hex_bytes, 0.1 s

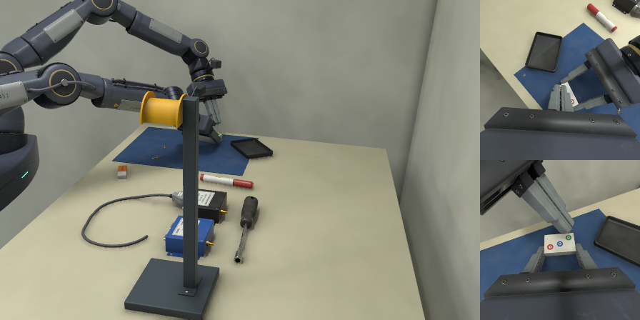R -77 533 1428, 36 65 66, 88 0 -48, 59. L -53 487 1450, 33 80 -51, -84 1 -54, 1. Camera 550, 2 39 92, 100 -4 0

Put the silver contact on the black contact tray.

8008008008008008008CE7FA7A77E88327AD84CFF8
